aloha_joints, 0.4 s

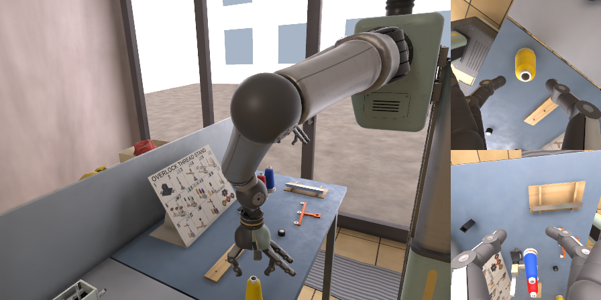R joints 99 60 -122 98 -65 1 -53, 496 -397 248, 0 0 -100, -100 0 0, 56, tips 0 -38 145, 23 102 129, 0 36 146, -23 103 129. L joints 74 76 -121 120 -49 -25 -24, 298 375 133, 0 0 -100, 86 51 0, 58, tips 0 39 145, 23 -101 131, 0 -37 147, -23 -103 129. Torso joints 929. Base. Camera 5 944 701, 51 -80 -33, -85 -52 -5
[1.284, 1.326, -2.106, 2.096, -0.856, -0.439, -0.413, 0.46, 0.000, 0.039, 0.145, 0.023, -0.101, 0.131, 0.000, -0.037, 0.147, -0.023, -0.103, 0.129, 1.728, 1.040, -2.137, 1.705, -1.133, 0.022, -0.920, 0.45, 0.000, -0.038, 0.145, 0.023, 0.102, 0.129, 0.000, 0.036, 0.146, -0.023, 0.103, 0.129, 0.929, 0.000, 0.000, 0.000]

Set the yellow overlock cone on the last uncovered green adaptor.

[1.213, 1.262, -2.120, 2.017, -0.765, -0.445, -0.451, 0.46, 0.000, 0.038, 0.145, 0.023, -0.103, 0.129, 0.000, -0.037, 0.147, -0.023, -0.103, 0.129, 1.728, 1.041, -2.137, 1.706, -1.134, 0.022, -0.920, 0.45, 0.000, -0.038, 0.145, 0.023, 0.103, 0.129, 0.000, 0.037, 0.147, -0.023, 0.103, 0.129, 0.929, 0.000, 0.000, 0.000]
